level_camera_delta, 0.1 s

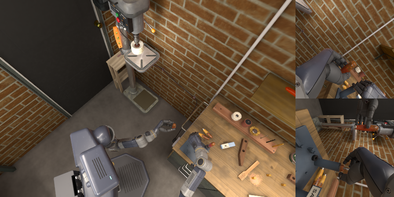R 325 1176 272, 51 63 58, -73 -3 68, 17, tips 15 25 124, 15 69 126, 6 43 73, -10 40 65, -22 39 59. L 161 1115 326, 100 1 -9, -9 0 -100, 17, tips 15 -30 124, 21 -62 126, 4 -61 126, -13 -60 121, -28 -56 109. Base. Camera 1295, -1 90 43, 100 1 0

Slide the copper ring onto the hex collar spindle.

R498499498500500500501t500500500i500500500m500500500r500500500l501500500 L500500500500500500485t501467486i499520492m501510496r500504498 B500500500
